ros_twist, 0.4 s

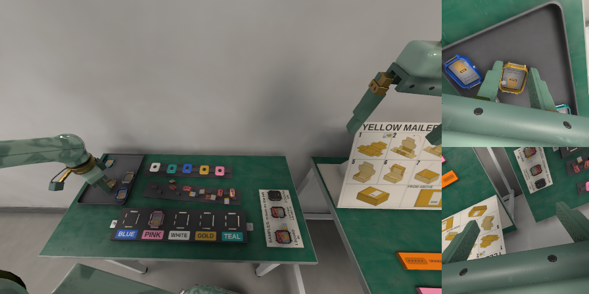R 410 -212 399, 0 0 -100, 0 100 0, 110. L 360 509 24, -2 1 -100, 39 92 0, 36. Base. Camera 147 18 585, 66 15 -74, 22 -98 0

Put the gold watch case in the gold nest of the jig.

right_twist: {linear: {x: 0.000, y: 0.000, z: 0.000}, angular: {x: 0.00, y: 0.00, z: 0.00}}
right_gripper: {position: 0.110}
left_twist: {linear: {x: -0.001, y: -0.041, z: 0.057}, angular: {x: 0.00, y: 0.00, z: -0.27}}
left_gripper: {position: 0.030}
cmd_vel: {linear: {x: 0.000, y: 0.000}, angular: {z: 0.000}}
